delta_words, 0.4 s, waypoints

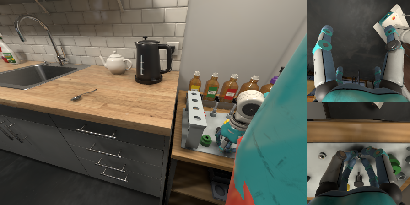R 288 395 272, -1 100 0, -52 0 85, 16, tips 0 -11 124, 17 0 123, 0 18 123, -18 0 123. L -530 124 -26, 0 100 0, 68 0 73, 126, tips 0 73 123, 73 0 123, 0 -73 123, -73 0 123. Base. Head -47 33. Camera 415, 0 54 84, 100 0 0

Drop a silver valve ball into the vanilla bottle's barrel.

R right 0 tipright 1 close 16t500506496i490500496m500490496r510500496 L right 0 B500500500
